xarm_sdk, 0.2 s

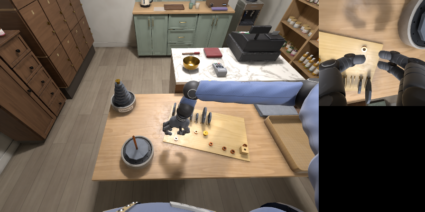R 589 -96 920, 4 14 -99, 8 99 14, 30, tips 0 -27 158, 15 25 160, -15 26 160. Base. Head 0 50. Camera 134 -7 1728, 64 0 -77, 0 -100 0
arm.set_servo_cartesian([588.9, -96.1, 919.6, 171.9, 1.7, 175.1])
arm.set_gripper_position(169)
arm.move_thumb(0.0, -27.4, 158.2)
arm.move_index(15.2, 25.4, 160.2)
arm.move_middle(-15.2, 25.6, 159.9)
base.move(0.0, 0.0, 0.0)
head.move(0.1, 49.9)

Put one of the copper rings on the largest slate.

arm.set_servo_cartesian([596.7, -112.0, 895.1, 177.9, 0.7, 182.7])
arm.set_gripper_position(170)
arm.move_thumb(0.0, -27.2, 158.2)
arm.move_index(15.2, 25.7, 159.4)
arm.move_middle(-15.2, 26.1, 159.9)
base.move(0.0, -0.1, 0.0)
